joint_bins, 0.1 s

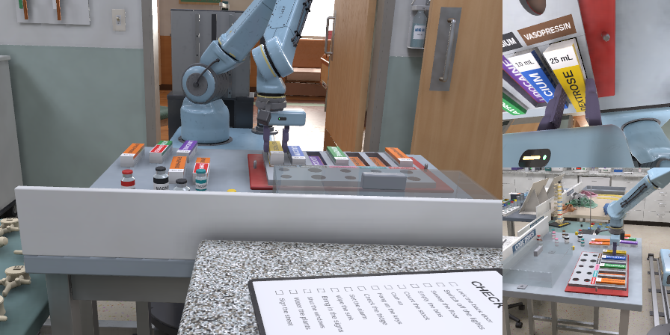R joints -72 39 -61 124 -116 -54 -9, 425 183 906, 1 0 -100, 4 -100 0, 29. Torso joints 488. Base. Camera 1495 142 1189, -95 0 -30, -1 100 3

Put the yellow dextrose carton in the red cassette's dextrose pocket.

129 129 129 128 129 129 127 100 128 128 128 128
